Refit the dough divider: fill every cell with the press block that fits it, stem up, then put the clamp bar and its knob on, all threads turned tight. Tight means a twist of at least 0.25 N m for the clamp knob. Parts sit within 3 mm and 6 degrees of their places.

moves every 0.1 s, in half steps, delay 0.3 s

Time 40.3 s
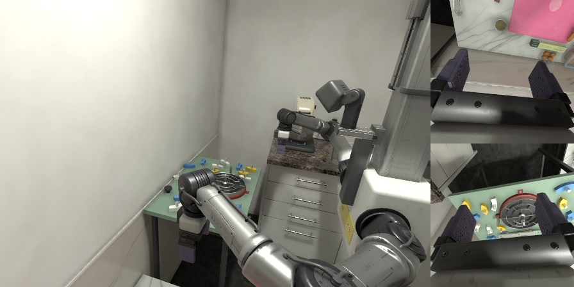C521 R597622550500600500469500405094e672599573 L495624377500600500469500405094e547590315

hold
R500498500 L500498500
R500492500e500492500 L500492500e500492500
R500484500e500484500 L500484500e500484500
R500476500e500476500 L500476500e500476500
R500470500e500470500 L500470500e500470500
R500462500e500462500 L500462500e500462500
R500456500e500456500 L500456500e500458500
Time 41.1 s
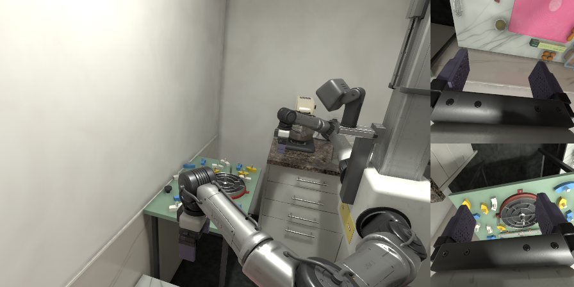C521 R597620550500600500469500405094e671598573 L495622377500600500469500405094e547589315

R500450500e498454501 L500450500e500454500
R500446500e497452499 L500446500e501452502
R500454500e500456500 L500454500e501458502
R500464500e500462500 L500464500e500464500
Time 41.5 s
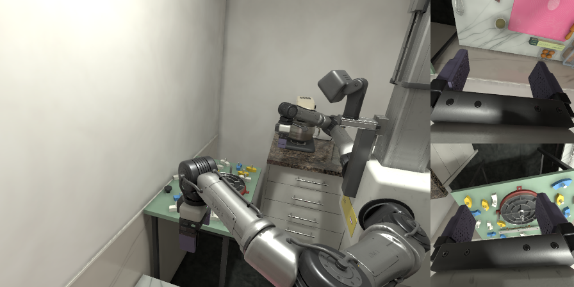C521 R597612550500600500469500405094e671590573 L495614377500600500469500405094e547581315

R500464500e500464500 L500464500e500462500
R500464500e500464500 L500462500e500462500
R500464500e500464500 L500464500e500464500
R500464500e500462500 L500464500e500464500
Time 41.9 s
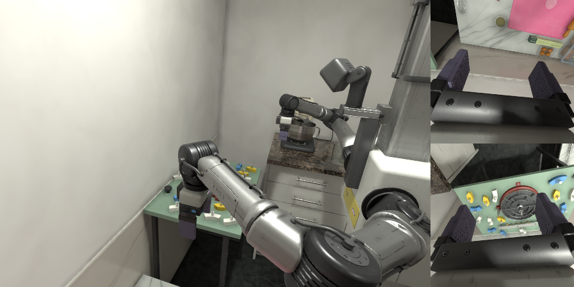C521 R597603550500600500469500405094e671581573 L495605377500600500470500405094e547572315

R500462500e500462500 L500462500e500462500
R500460500e500462500 L500460500e500462500
R500464500e500464500 L500464500e500464500
R500464500e500464500 L500464500e500464500
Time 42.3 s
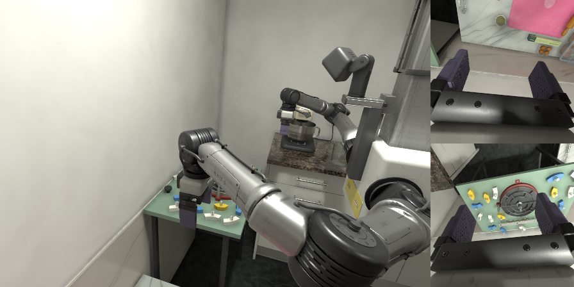C521 R597595550500600500469500405094e671573573 L495597377500600500470500405094e547564315

R500466500e500464500 L500466500e500464500
R500464500e500464500 L500464500e500462500
R500464500e500464500 L500466500e500464500
R500462500e500464500 L500462500e500464500
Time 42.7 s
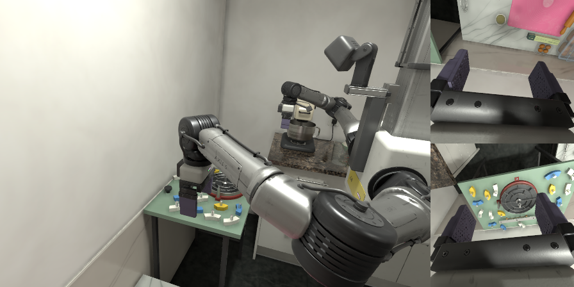C521 R597587550500600500469500405094e671565573 L495589377500600500470500405094e547557315

R500464500e500464500 L500464500e500464500
R500464500e500462500 L500462500e500462500
R500462500e500462500 L500462500e500462500
R500462500e500462500 L500464500e500464500
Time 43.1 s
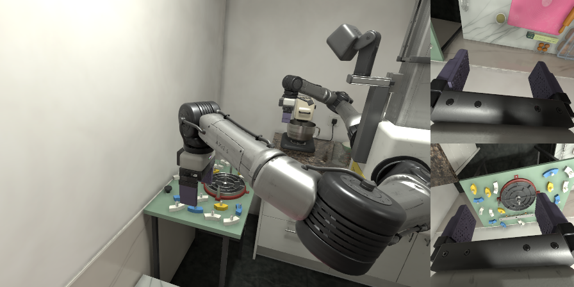C521 R597579550500600500469500405094e671558573 L495581377500600500470500405094e547549315

R500464500e500464500 L500464500e500464500
R500466500e500466500 L500466500e500464500
R500464500e500464500 L500464500e500464500
R500464500e500464500 L500462500e500464500
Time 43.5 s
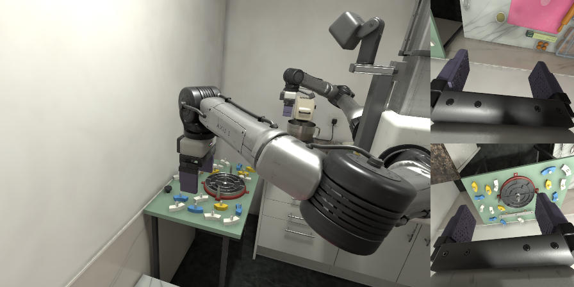C521 R597571550500600500469500405094e671550573 L495574377500600500470500405094e547541315

R500462500e500464500 L500462500e500464500
R500466500e500466500 L500466500e500466500
R500468500e500466500 L500468500e500466500
R500468500e500466500 L500468500e500466500
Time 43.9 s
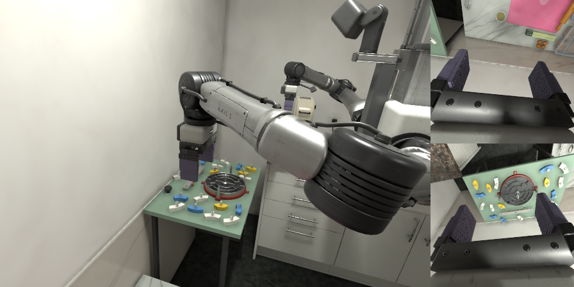C521 R597564550500600500469500405094e671542573 L495566377500600500470500405094e547534315

R500464500e500464500 L500464500e500464500
R500462500e500464500 L500462500e500464500
R500464500e500464500 L500464500e500464500
R500466500e500464500 L500464500e500464500
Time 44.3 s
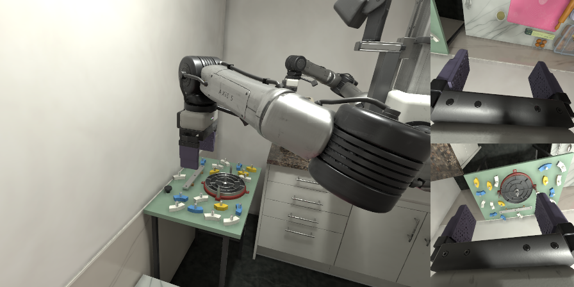C521 R597557550500600500469500405094e671535573 L495559377500600500470500405094e547526315

R500464500e500464500 L500464500e500464500
R500464500e500464500 L500464500e500464500
R500464500e500464500 L500466500e500464500
R500466500e500464500 L500466500e500464500
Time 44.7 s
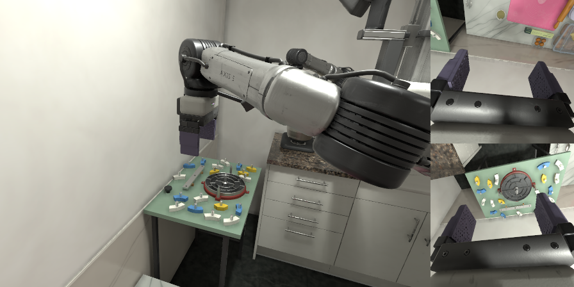C521 R597549550500600500469500405094e671527573 L495551377500600500469500405094e547519315

R500468500e500466500 L500468500e499466498
R500474500e503468501 L500474500e499466498
R500482500e503478501 L500484500e499476498
Re500488500 L499492498
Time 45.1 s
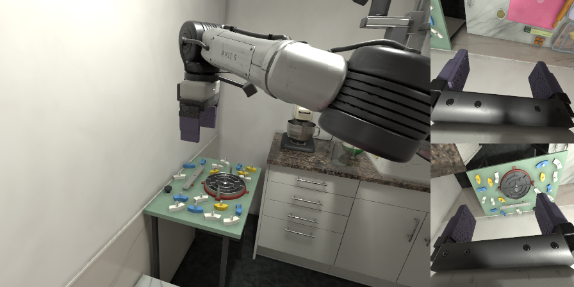C521 R597542550500600500469500405094e671520573 L495544377500600500470500405094e547511315

R500498500
L500498500
hold
hold
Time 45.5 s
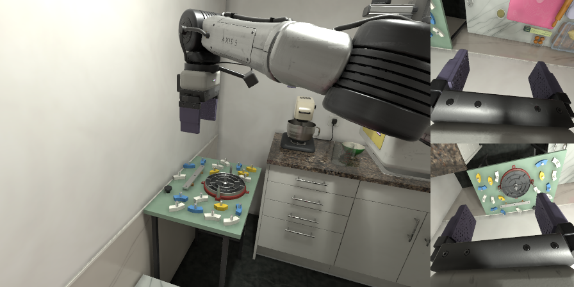C521 R597538550500600500469500405094e672515573 L495540377500600500470500405094e547506315

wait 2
R498502501500498500500
R492508502502496499500
R487514505504494498500
R483518507504490498500
R479524507504486498500
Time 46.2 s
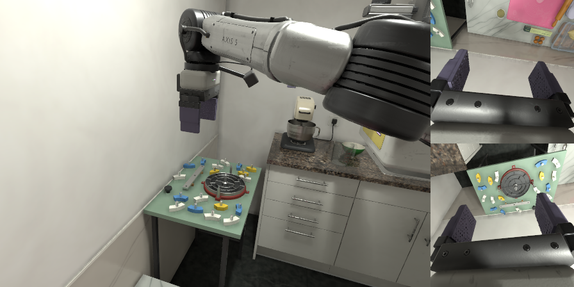C521 R596538551500600500470500404094e671515573 L495540377500600500470500405094e547506315

R474532507505484497500
R471538509506482499500e474502503
R468544508506478499500
R465552507507474496500
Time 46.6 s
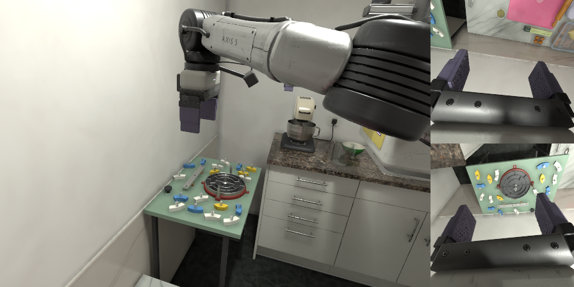C521 R592543552502600503478503402094e669513573 L495540377500600500470500405094e547506315

R463558506509470495500
R463566506509466495500e458506502
R462574505508462494500e456512503
R462582500506460494500e451516501
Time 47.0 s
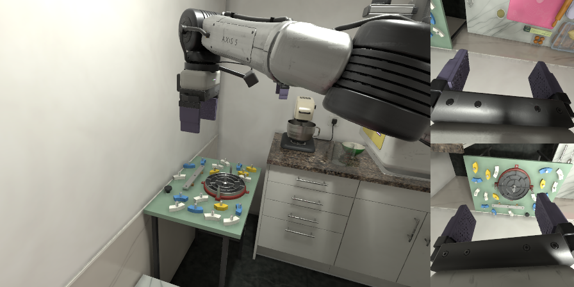C521 R585553554503600508495509400094e663513573 L495540377500600500470500405094e547506315

R462586498506458494500e450516500
R465594494505454493500e450524500
R468602488505452493500e447534499
R472606481502450492500e446540497
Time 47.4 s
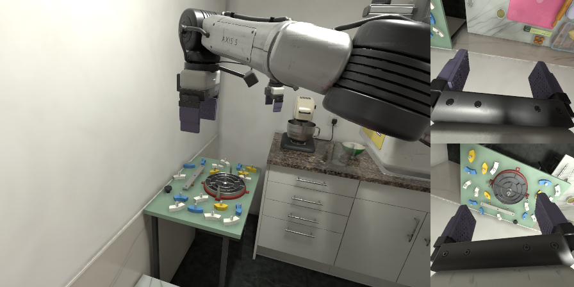C521 R577569554505599515523513404094e653514574 L495540377500600500470500405094e547506315

R478610476501446493500e450544495
R484614470499446494500e454552495
R490616465496446493500e460554492
R498616458496446493500e463558490
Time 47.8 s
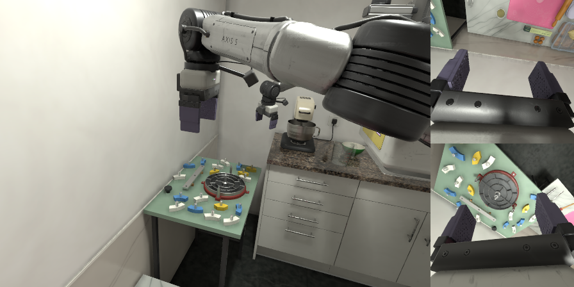C521 R571591551505598519556513418094e642521574 L495540377500600500470500405094e547506315

R504614452494446494500e469564489
R510608447493448495500e472566486
R515606444491450496500e475566484
R520598444491454496500e483562484
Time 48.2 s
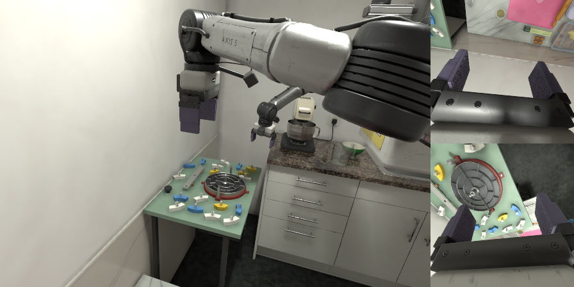C521 R569615544503598518584508446094e633532572 L495540377500600500470500405094e547506315

R526594443489456497500e486562483
R528584442489460497500e493560483
R528574446490464499500e496554484
R529566448490466499500e499548485
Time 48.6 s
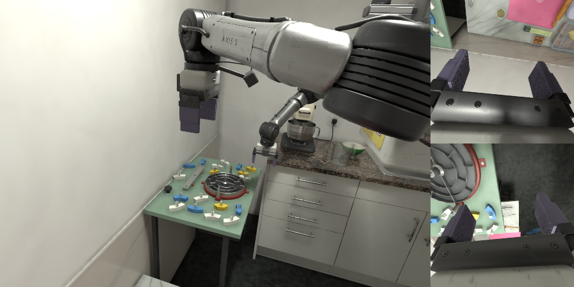C521 R573637532501599513598502479094e627546569 L495540377500600500470500405094e547506315

R530556454490470499500e501542486
R526548459491476500500e502536487
R520538466494482501500e503530489
R517528473496486500500e504524491
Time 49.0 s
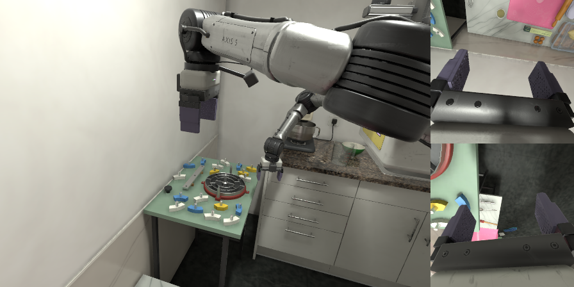C521 R579652521500600505600499505094e626557565 L495540377500600500470500405094e547506315

R513518482496490500500
R507510492497494499500
R504504498
hold
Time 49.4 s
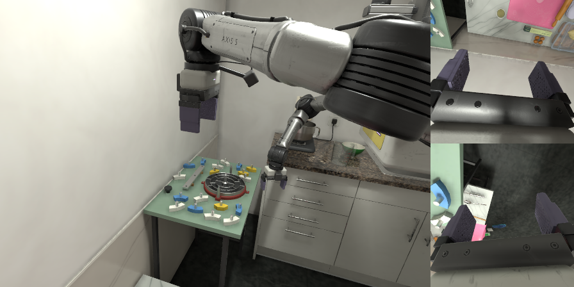C521 R583660514500600501598500518094e626564563 L495540377500600500469500405094e547506315

hold
R500500500 B501500500
B506500502
B514500506
B525500510
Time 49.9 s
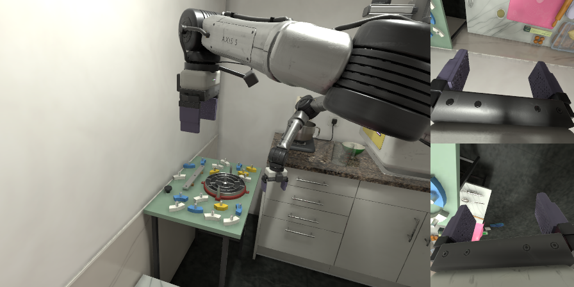C521 R584660513500600500598500520094e626565562 L495540377500600500470500405094e547506315

B535500514
B545499518
B552499521
B558498523
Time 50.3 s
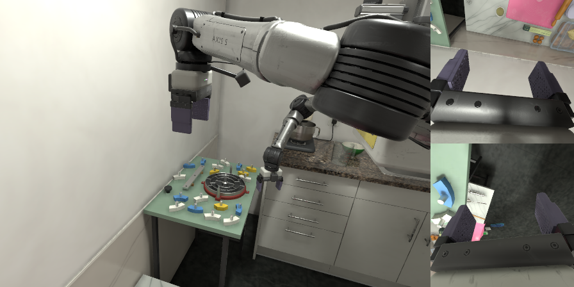C521 R575661514500600500598500522094e619565563 L489540376500600500471500404094e543506315

B564496525
B568495527
B570494528
B570492529
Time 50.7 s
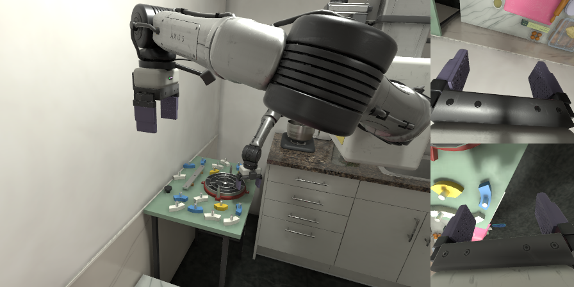C521 R548661516500600500596500528094e591565568 L471540374500600500478500403094e530506316

B569491528
B567490527
B563489525
B558489524
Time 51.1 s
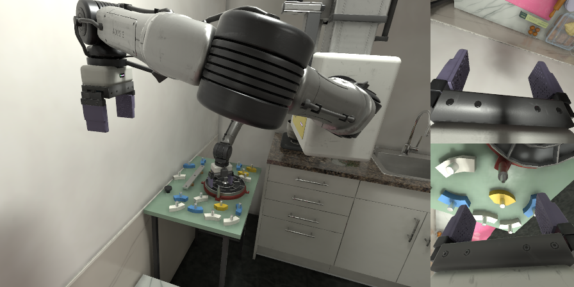C521 R513660519500600500593500536094e552565574 L448540371500600500486500401094e511506318

B551489521
B543490518
B534492514
B523494511
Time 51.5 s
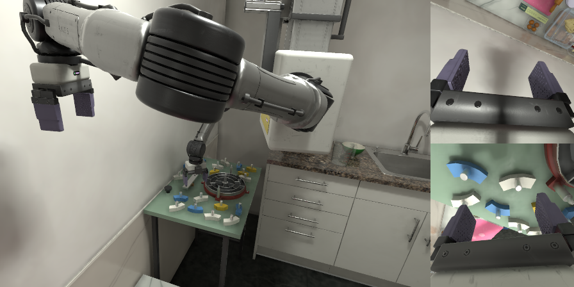C521 R482660522500600500591500543094e516565579 L428540369500600500493500400094e495506320

B510497507
hold
hold
hold
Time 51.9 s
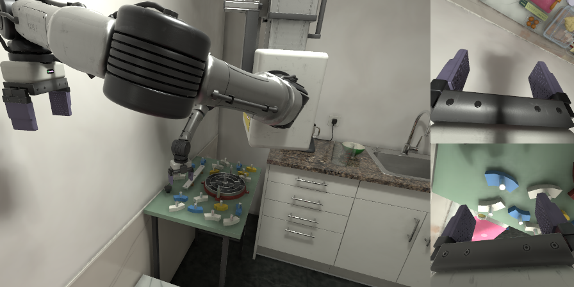C521 R466660522500600500589500546094e495565581 L419540367500600500497500400094e486506322

hold
hold
R500502500500500500460
R500508500500500500460
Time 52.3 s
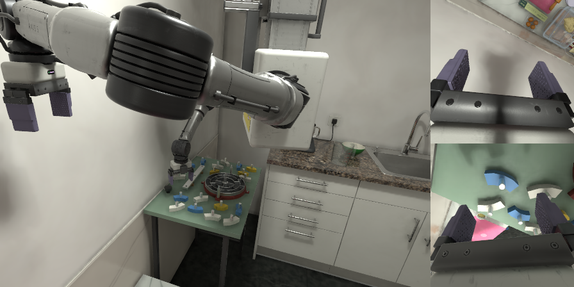C521 R467660522500600500589500546094e495565581 L420540367500600500497500400094e486506321

R500516500500500500460
R501520497
R499520498500500500460
R500518500500500500460
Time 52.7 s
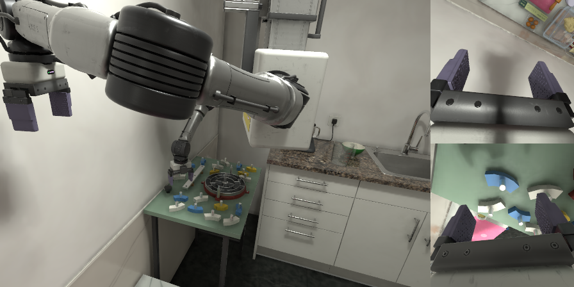C521 R467661522500600500589500546093e494565581 L420540367500600500497500400094e486506321

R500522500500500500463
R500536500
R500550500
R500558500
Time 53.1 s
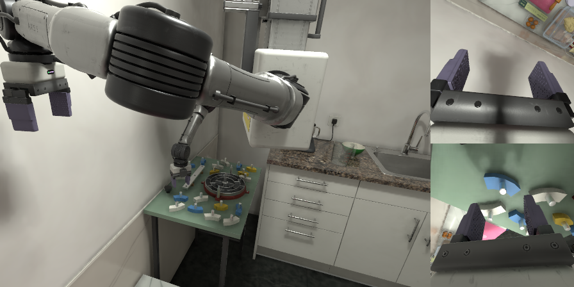C521 R467666522500600500589500546057e494567579 L419540367500600500497500400094e486506321

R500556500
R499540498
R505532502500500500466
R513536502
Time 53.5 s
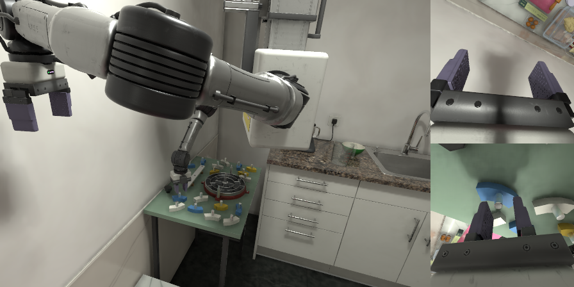C521 R467676522500600500589500546034e494573575 L420540367500600500497500400094e486506321

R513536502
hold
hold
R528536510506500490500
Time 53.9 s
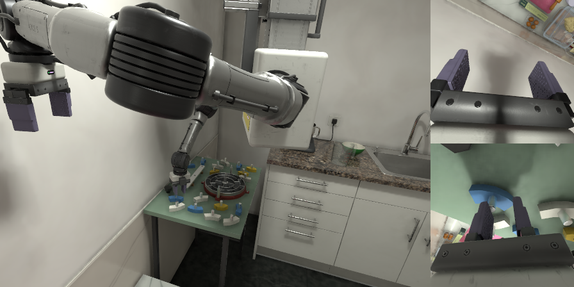C521 R465677521497600498589504546028e494574574 L419540367500600500497500400094e486506321

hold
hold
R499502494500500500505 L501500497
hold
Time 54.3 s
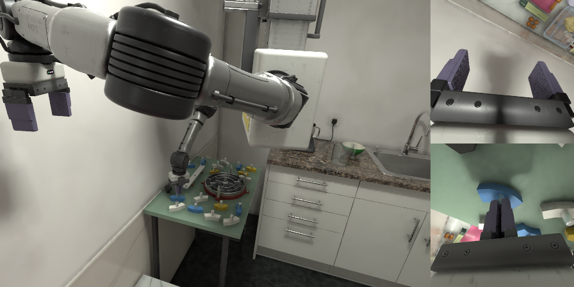C521 R465677522497600499589503546000e494575574 L419540367500600500497500400094e486506321

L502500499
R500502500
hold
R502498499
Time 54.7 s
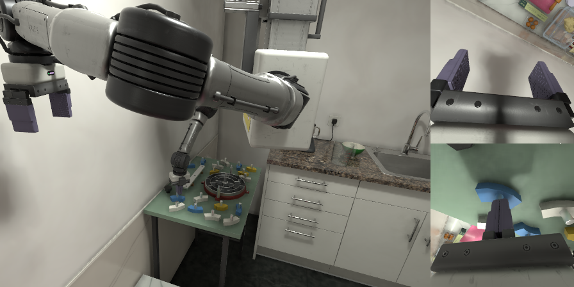C521 R465677521497600499589503546000e494575574 L420540367500600500497500400094e486507321

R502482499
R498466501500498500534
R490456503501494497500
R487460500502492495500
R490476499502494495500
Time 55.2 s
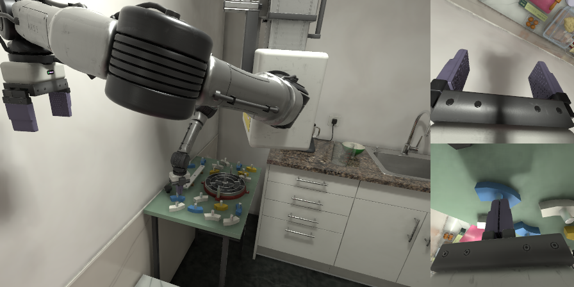C521 R465676521497600499589503546000e494574575 L419540367500600500497500400094e486506321

hold
hold
hold
R500500500
